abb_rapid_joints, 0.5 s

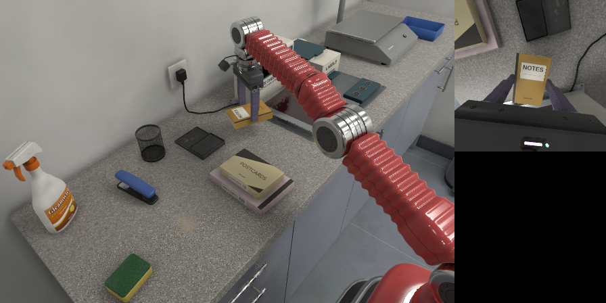R joints 14 64 14 0 101 -80, 759 -187 1001, 0 0 -100, 91 -41 0, 85. Camera 128 548 1677, 53 -53 -66, -73 -68 -5
MoveAbsJ [14.2,64.2,14.3,0.0,101.4,-80.0], vmax, fine, tool0;
g_MoveTo 84.8;

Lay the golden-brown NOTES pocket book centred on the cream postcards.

MoveAbsJ [13.6,57.5,26.1,0.0,96.5,-75.9], vmax, fine, tool0;
g_MoveTo 78.8;
